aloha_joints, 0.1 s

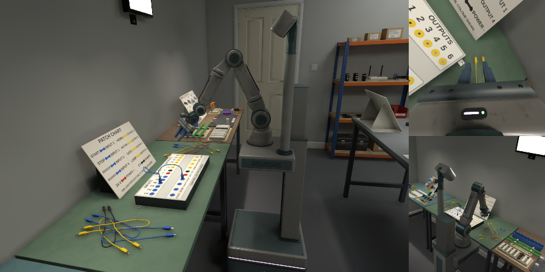R joints -3 19 9 131 -16 -10 144, 557 118 144, 61 22 -76, 74 -50 45, 27. Torso joints 519. Base. Camera 36 1477 639, 24 -92 -32, -97 -23 -5
[-0.046, 0.333, 0.165, 2.282, -0.285, -0.171, 2.514, 0.24, 0.519, 0.000, 0.000, 0.000]

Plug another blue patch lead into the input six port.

[0.057, 0.373, 0.166, 2.297, -0.236, -0.313, 2.653, 0.24, 0.519, 0.000, 0.000, 0.000]
